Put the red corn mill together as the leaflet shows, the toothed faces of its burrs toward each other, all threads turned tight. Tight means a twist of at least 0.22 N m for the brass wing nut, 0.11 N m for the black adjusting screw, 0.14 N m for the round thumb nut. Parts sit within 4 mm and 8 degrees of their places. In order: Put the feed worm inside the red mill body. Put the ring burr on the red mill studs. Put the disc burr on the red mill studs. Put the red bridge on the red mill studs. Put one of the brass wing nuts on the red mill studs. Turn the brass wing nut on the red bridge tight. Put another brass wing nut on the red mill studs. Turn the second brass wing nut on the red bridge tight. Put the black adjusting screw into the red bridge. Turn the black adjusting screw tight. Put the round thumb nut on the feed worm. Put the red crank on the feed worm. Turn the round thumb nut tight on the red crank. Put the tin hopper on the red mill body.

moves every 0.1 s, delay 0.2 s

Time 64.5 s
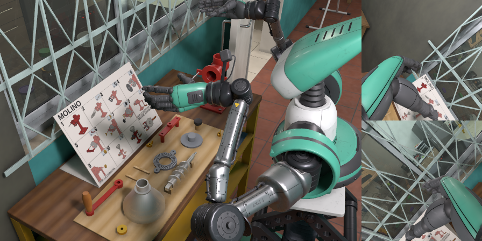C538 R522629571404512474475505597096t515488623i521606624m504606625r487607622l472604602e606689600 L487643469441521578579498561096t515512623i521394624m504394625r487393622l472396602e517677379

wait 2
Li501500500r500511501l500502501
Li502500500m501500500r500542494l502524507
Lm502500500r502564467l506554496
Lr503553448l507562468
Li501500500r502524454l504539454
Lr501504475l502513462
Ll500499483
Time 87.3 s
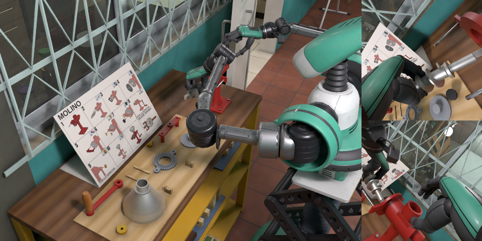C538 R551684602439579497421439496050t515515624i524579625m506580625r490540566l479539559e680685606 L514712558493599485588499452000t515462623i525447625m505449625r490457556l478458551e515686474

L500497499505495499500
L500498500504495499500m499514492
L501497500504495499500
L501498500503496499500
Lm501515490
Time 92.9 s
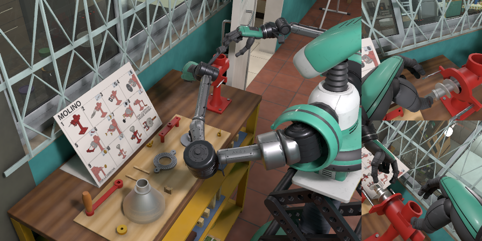C538 R551684602439579497421438496050t515515624i524579625m506580625r490540566l479539559e680685606 L515701571527578557575520437050t515486625i523421625m506420625r490460566l478461559e513700448

L487505483519498506500
L488508483517497508500
L491509485515496509500
L498509495513496510500
L505507507510497509500e513527504
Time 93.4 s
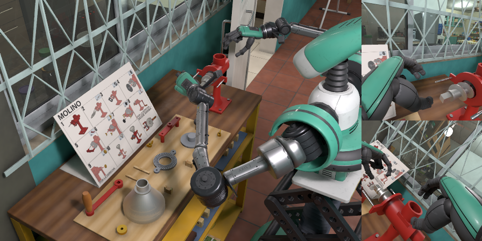C538 R551684602439579497421438496050t515515624i524579625m506580625r490540566l479539559e680685606 L508703563515557581573548452050t515486625i523421625m506420625r490460566l478461559e520709431

L509504515506498506500
L510501517
L510501517
L509500516
L509500516
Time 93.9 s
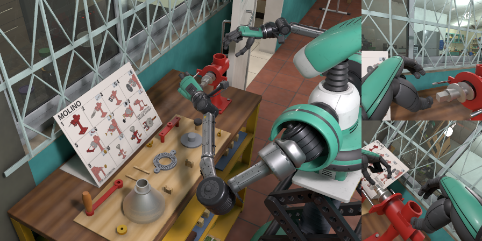C538 R551684602439579497421439496050t515515624i524579625m506580625r490540566l479539559e680685606 L512705570509551585571557458050t515486625i523421625m506420625r490460566l478461559e524719436

L510500517t501500500
L511500518
L511500517
L510500516t503500500
L508500514
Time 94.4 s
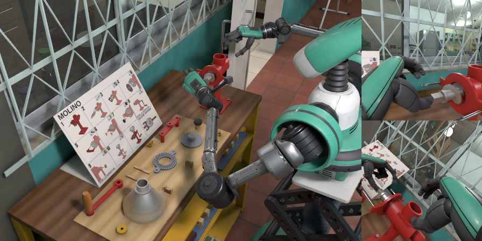C538 R551684601439579497421439496050t515515624i524579625m506580625r490540566l479539559e680685606 L517705577510552585570557458050t513486624i523421625m506420625r490460566l478461559e524722445

L506500510t504500500
L505500507
L503500505
Le499499502
Lt504501500
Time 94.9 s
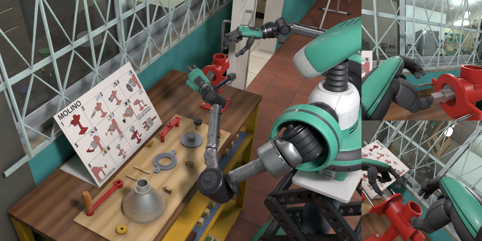C538 R551684602439579497421439496050t515515624i524579625m506580625r490540566l479539559e680685606 L519705582509552585571557458050t514485624i523421625m506420625r490460566l478461559e526724450

hold
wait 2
Lt498500500
Lt498502501i499496501m500505498
Lt498510501i497487501m499518489
Lt500519500i495481500m499531471
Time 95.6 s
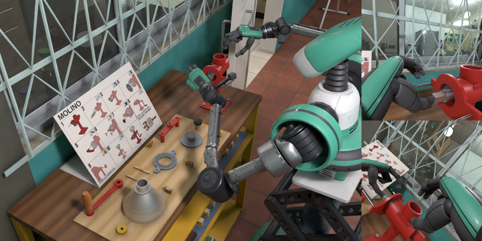C538 R551684602439579497421439496050t515515624i524579625m506580625r490540566l479539559e680685606 L519705582509551585571557458051t515487625i523418626m506423624r490460566l478461559e525723451

Lt500521499i494481498m500530458
Lt501517498i495486497m501516464
Lt500509498m501506478
hold
Li499499500m500501496
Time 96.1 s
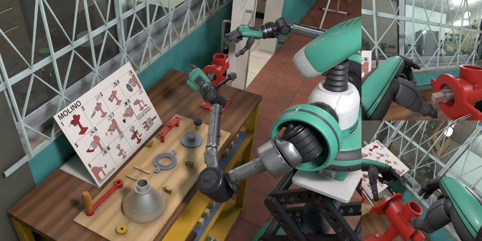C538 R551684602439579497421439496050t515515624i524579625m506580625r490540566l479539559e680685606 L519705582509551585571557458070t515511623i516395624m506456578r490460566l478461559e525724451

Lt500501500
hold
hold
L494500488t500492502i500503501
L488500477t500488502i500508502
L482499468t500488501i500511501
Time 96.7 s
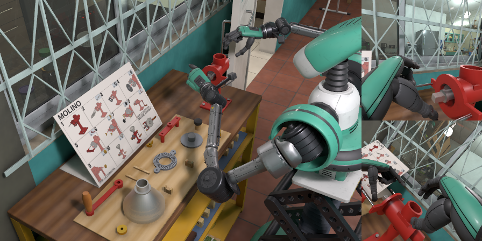C538 R551684602439579497421438496050t515515624i524579625m506580625r490540566l479539559e681685606 L518705579509552585571557458067t515509624i515396624m506457574r490460566l478461559e525723449

L482500467500500501500t500490499i500514498
L484501470499495505500t500491494i500511494e501492470
L489503475496489508500t500490488i500512487
L492503480495485511500t501489484i501512485
L493503483495484512500t501491487i501511489
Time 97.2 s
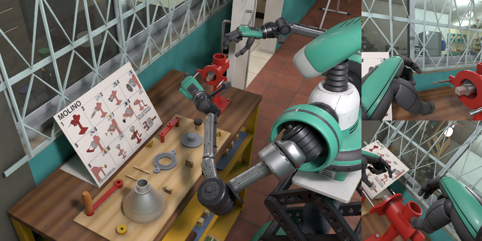C538 R551684602439579497421439496050t515515624i524579625m506580625r490540566l479539559e680685606 L510705566500553585570560462041t515492620i515415619m506457574r490460566l478461559e525720434

L493504484495483512500t500492492i501509494
L494505485495483511500t500496497i500502498
L495506486496483511500t500496499i500503499
L495506487496483511500i500502499
L494507486495482510500t501491498i502510497m500500498r500500498l501499498e507511509
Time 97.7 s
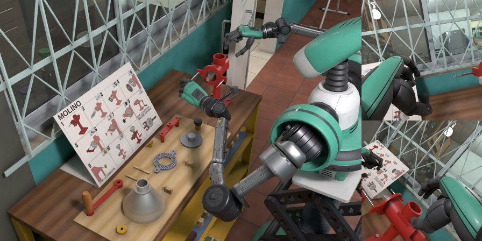C538 R551684602439579497421439496050t515515624i524579625m506580625r490540566l479539559e680685606 L505708557466556575566572476024t516481606i516427607m506457574r490460566l478461559e529726434

L494507486495482509500t500498500i500501500m500499500r500500501l501500500e506509510
L494508486495481508500t500494499i501506499m500500499r500500499l500500499e507510511
L493510485496481508500t500502501i499496502m500500501r500500501l500500501e508511512
R500500500 L492511484496481507500i499497501
L491512483495481505500
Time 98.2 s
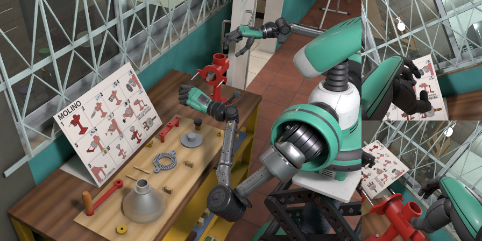C538 R551684602439579497421439496050t515515624i524579625m506580625r490540566l479539559e681684606 L500712548433553552558581492016t517475606i517432607m506457574r490460565l479461559e533731438

L489513480494480502500
L488516476493481499500
L487518472492485493500
L486518470492490487500e500498489
L486516471492496483500
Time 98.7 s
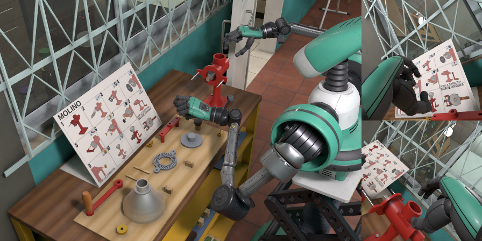C538 R551684602439579497421438496050t515515624i524579625m506580625r490540566l479539559e680685606 L494719537423558526560580500019t517477606i517429607m506457574r490460566l479461559e537735441

L488514474492501482500
L491511477492505482500
L493510479492506482500
L494508481493508482500
L494508482493509483500
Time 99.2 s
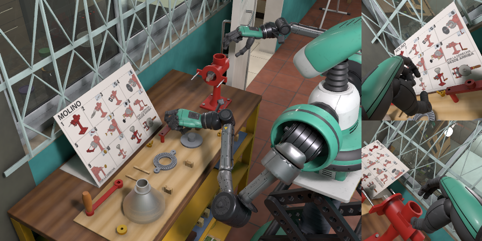C538 R551684602439579497421438496050t515515624i524579625m506580625r490540566l479539559e680685606 L489728522447583517582555486020t517477606i517429607m506457574r490460566l479461559e535731431

L495507481493509483500
L496506481492510483500e494481478
L497505481492511484500e494479478
L498505481492511485500
L501506481493511485500
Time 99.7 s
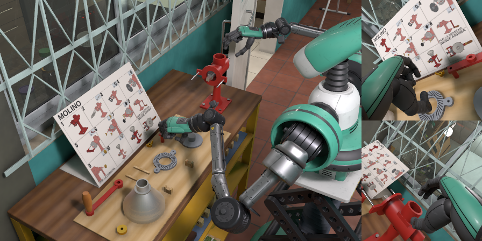C538 R551684602439579497421438496050t515515624i524579625m506580625r490540566l479539559e680685606 L488732513475596511590527465020t517477606i517429607m506457574r490460566l479461559e533722420

L502507481493511485500
L503512482494510487500
L504517484495508491500
L504522489497504495500
L503521495498502498500
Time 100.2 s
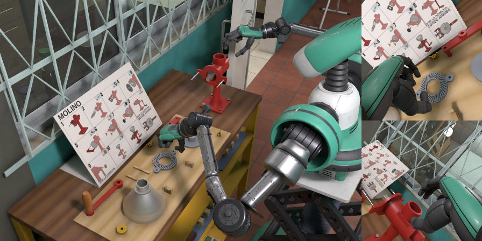C538 R551684602439579497421438496050t515515624i524579625m506580625r490540566l479539559e680685606 L490737504496600503586505449020t517477606i517429607m506457574r490460566l479461559e534715411

L502514498
L501505500500500500500
L500500500
hold
L500501500
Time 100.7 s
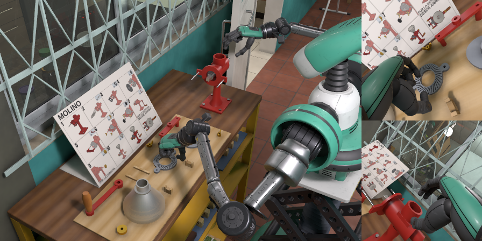C538 R551684602439579497421439496050t515515624i524579625m506580625r490540566l479539559e680685606 L491743503498600501585503448020t517477606i517429607m506457574r490460566l479461559e535715409

L499509499
L498518499
L499521499
L499519499
L500515500
L500512500
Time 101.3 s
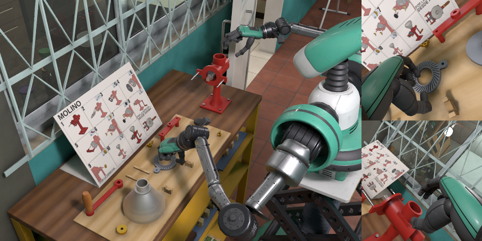C538 R551684602439579497421439496050t515515624i524579625m506580625r490540566l479539559e680685606 L490751502498600501585502448020t517477606i517429607m506457574r490460566l479461559e537717408

L501510500
L500509500
L500505500
hold
hold
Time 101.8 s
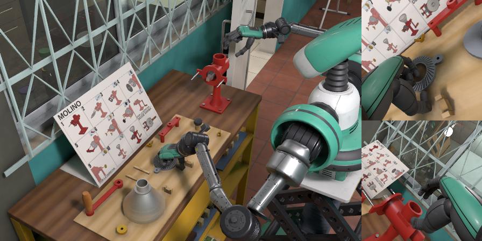C538 R551684602439579497421438496050t515515624i524579625m506580625r490540566l479539559e680685606 L490755503498600502585503448020t517478606i517429607m506457574r490460566l479461559e538718408

hold
Lt501496500i501505500
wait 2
Lt500497500i500505500
Lt500498501i500505500
Lt500498501
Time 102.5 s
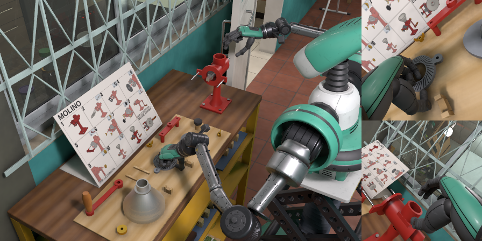C538 R551684602439579497421438496050t515515624i524579625m506580625r490540566l479539559e680685606 L490755502498600501585502448014t517474606i518434607m506457574r490460566l479461559e538718408

Lt500502501i501505501
Li501505500
Li501505500
Li500505500
Lt501492498i501507496m500500499r500500499l500500499
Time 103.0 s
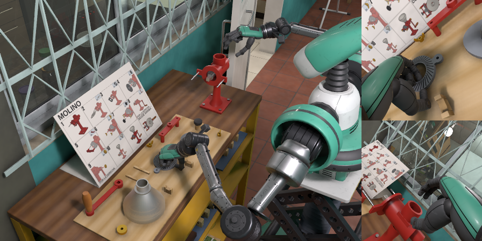C538 R551684602439579497421438496050t515515624i524579625m506580625r490540566l479539559e680685606 L490755503498600502585503448010t517474606i519441608m506457574r490460566l479461559e538718408

Lt502483494i503514491m500500497r500500497l500500497
Lt502476489i504519486l501500497
Li505520485m500500497r500500497
Lt502477488i505523484m500500497r500500497l501499498
Lt502478487m500500497l501499498
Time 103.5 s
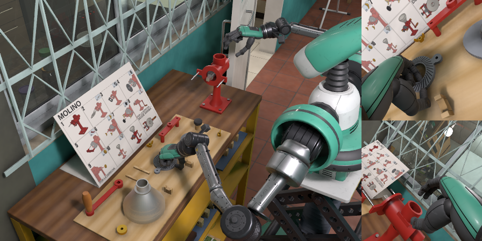C538 R552684602438579497421438496050t515515624i524579625m506580625r490540566l479539559e680685606 L491755503498600502585503448007t518471607i518440609m506457571r490460563l479461557e538718408

Lm500500497r500500497l500500498
Lm500500497r500500497l500500498
hold
L500500500i505524483m500500497r500499497l500499498
L500497500
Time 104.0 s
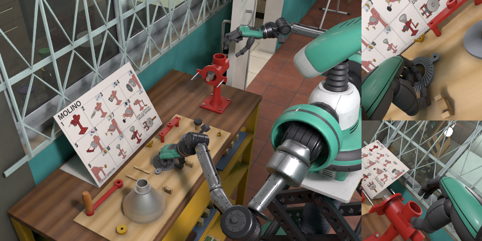C538 R551684602439579497421438496050t515515624i524579625m506580625r490540566l479539559e680685606 L490755503498600502585503448006t519470607i518440609m506456567r490460559l479460554e538718408

L500491500
L499484500501499499500t500483489i505521485m500499498r500499499l500499499
L499479499503498496500t499488493i504518488m500499498r500499498l500499498
L499475499507497492500t499487492i504520486l500499499
L499472499510497488500t499484491i505522484m500499499r499499499
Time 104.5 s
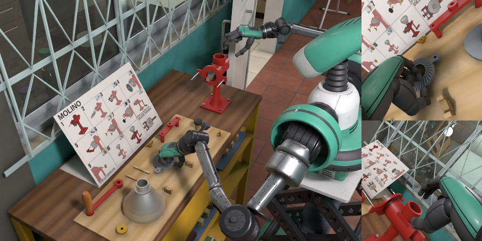C538 R551684602439579497421439496050t515515624i524579625m506580625r490540566l479539559e680685606 L490751503499600502586502449006t519469607i518439610m506456564r490459557l478459552e537717408

L499471500511496486500t500482489i506524482r499498500
L501472501512496485500t500480487i505525479
L502474502512496484500r500499500
L503476502511497483500
L504477503510497483500i506525480
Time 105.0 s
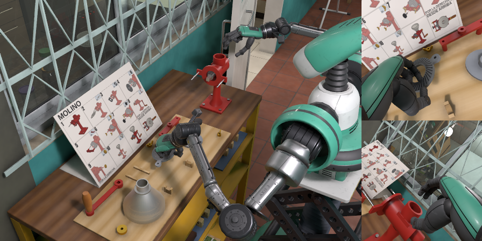C538 R551684602439579497421439496050t515515624i524579625m506580625r490540566l479539559e680685606 L491738503521596520588490453006t519469607i518439610m506455562r490457556l478458551e536716408

L506479504509497483500
L507480505509497482500
L508481507509497482500
L509482509508497482500
L510484510507497482500
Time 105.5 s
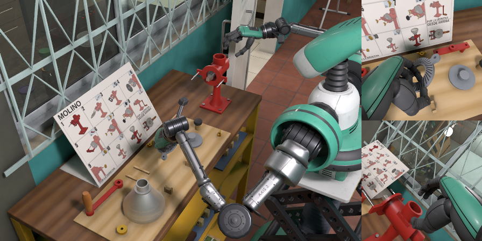C538 R551684602439579497421439496050t515515624i524579625m506580625r490540566l479539559e680685606 L495727506548580536584470455006t519469607i518439610m506455562r490457556l478458551e534718413

L510485511506497481500
L510486513504497481500
L510487515503496481500
L510488517502496481500
L510488518501495481500t499481488
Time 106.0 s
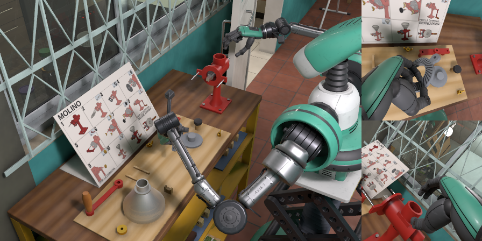C538 R551684602439579497421439496050t515515624i524579625m506580625r490540566l479539559e680685606 L501719512568557546573448456006t519469607i518439610m506455562r490457556l478458551e531720420

L509489519500495481500
L509489520499494481500
L508490521497493482500
L507490522496492482500
L506490523495492483500
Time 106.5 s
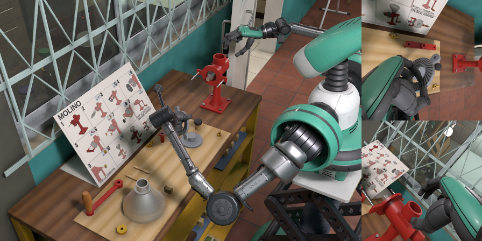C538 R551684602439579497421439496050t515515624i524579625m506580625r490540566l479539559e680685606 L506712522579532553555426462006t518469607i518439610m506455562r490457556l478458551e528721429

L506491523494491483500
L505491523494490484500
L505491523493489485500
L505491523493488486500t499481488i506525479
L505491524492488487500
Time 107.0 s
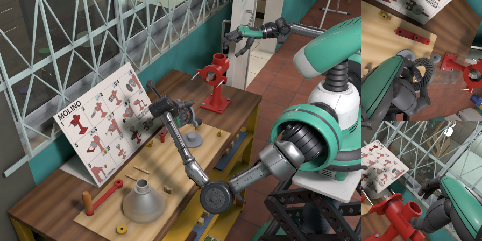C538 R551684602439579497421439496050t515515624i524579625m506580625r490540566l479539559e680685606 L509707535575514565534408481006t518469607i518439610m506455562r490457556l478458551e524721439

L505492525492487487500
L506491526493486487500
L507492527493486488500
L509492530492486489500
L511493533493488491500
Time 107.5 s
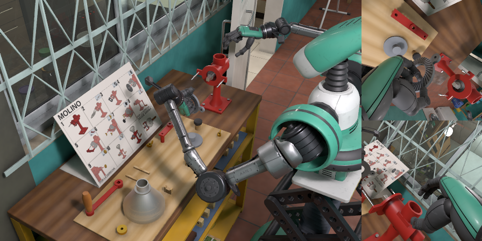C538 R551684602439579497421439496050t515515624i524579625m506580625r490540566l479539559e680685606 L511703549561508579514401500006t517469607i518439610m506455562r490457556l478458551e522720449

L514494535496492494500
L514496532
L513498526
L510499519500499500500
L508499513
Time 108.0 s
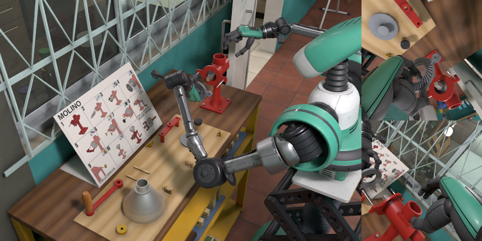C538 R551684602439579497421439496050t515515624i524579625m506580625r490540566l479539559e680685606 L517701564552509585505400508006t517469607i518439610m506455562r490457556l478458551e522718461

L506499508
hold
L501499501
hold
hold
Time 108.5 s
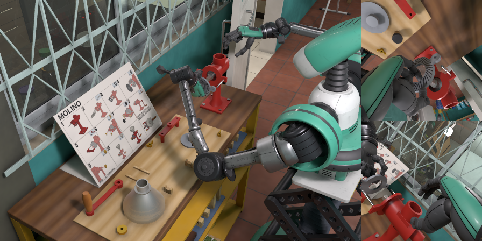C538 R551684602439579497421439496050t515515624i524579625m506580625r490540566l479539559e680685606 L520701569551509586505400508006t517469607i518439610m506455562r490457556l478458551e523717464

L504499501501500504500
L507499504503500507500
L508500505504500508500
L507500504504499507500
L504500502503499505500t500481489i506526478
hold
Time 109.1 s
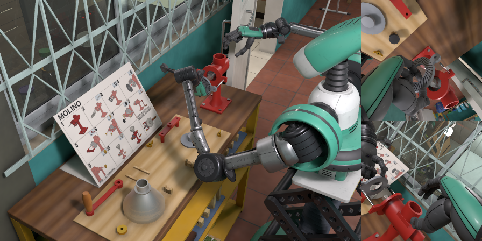C538 R551684602439579497421439496050t515515624i524579625m506580625r490540566l479539559e680685606 L522701571550510586513401504006t517469607i518439610m506455562r490457556l478458551e523719464

hold
hold
L502498502
L504497505
L505498506
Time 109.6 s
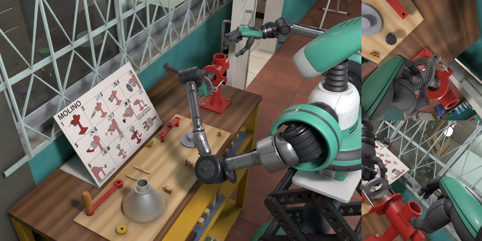C538 R551684602439579497421439496050t515515624i524579625m506580625r490540566l479539559e680685606 L523701572549509587516401502006t517469607i518440610m506455562r490457556l478458551e523719463

L504499505
L503499504
L502499504
L503499504
L503499504
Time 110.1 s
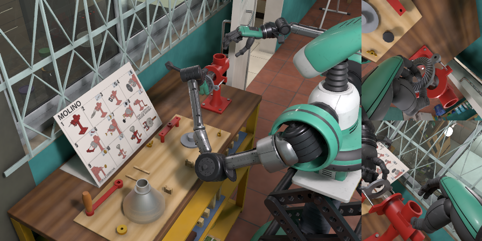C538 R551684602439579497421439496050t515515624i524579625m506580625r490540566l479539559e680685606 L525701574549509587516401502006t517469607i518440610m506455562r490457556l478458551e524719466

L503499504
L503499504
hold
hold
hold
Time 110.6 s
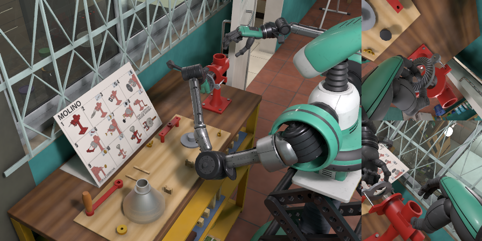C538 R551684602439579497421439496050t515515624i524579625m506580625r490540566l479539559e680685606 L526701577549509587516401502006t517469607i518440610m506455562r490457556l478458551e524719467

L503499503
L505499508
L506499510
L505499509
hold
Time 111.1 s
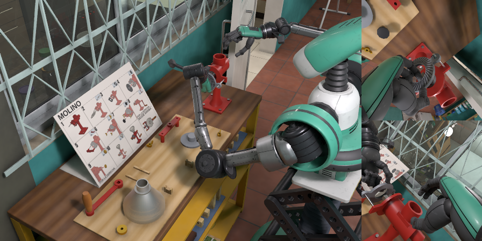C538 R551684602439579497421439496050t515515624i524579625m506580625r490540566l479539559e680685606 L527701579549509586516401502006t517469607i518440610m506455562r490457556l478458551e524718469

hold
L500499499
hold
Lt499486492i504521485
L501499500500502500500t500495498i502508496
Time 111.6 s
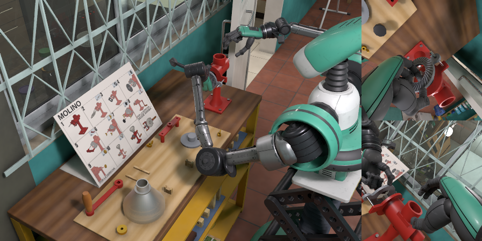C538 R551684602439579497421439496050t515515624i524579625m506580625r490540566l479539559e680685606 L528701580549509587516401502006t517469607i518440610m506455562r490457556l478458551e525718470

L500499499500505500500t500501500i500499500
L499499498t500502500
L498500496t500503500i499498500
L497500494500499500500t500503500i499498499
L496500492500498500500t500505500i499494499m500501502r500501501l500501501
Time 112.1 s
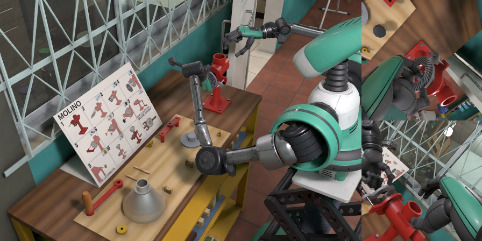C538 R551684602439579497421439496050t515515624i524579625m506580625r490540566l479539559e680685606 L528701579553509584516401501010t517471607i518437611m506455562r490457556l478458551e524718471

L495500490500497500500t500509500i499489498m500501506r500501502
L495500490500497500500t499514503i499486498r500502506l501502505
L495503493501498500500t497516509i498485505m500500506r500501504l501501504
L496507496502499499500t498513513i499486511m500500506r500501507l501501506
L497510498502500498500t498507508i499491510r500501505
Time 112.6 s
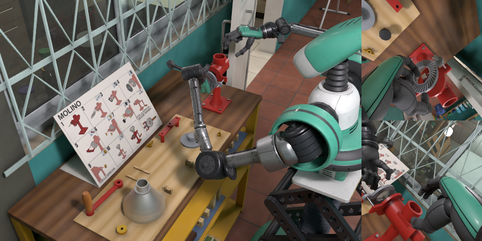C538 R551684602439579497421439496050t515515624i524579625m506580625r490540566l479539559e680685606 L525701576549509587516401501031t516485611i516422610m506456568r490459560l478460555e524719466

L498511499503501498500t500502502m500501504l500501504
L498512499503502499500t500500499i500500501l500500502
L498512500503501499500t501500499m500500501r500500501l500500501
L498510501502501499500
L500508504502501498500
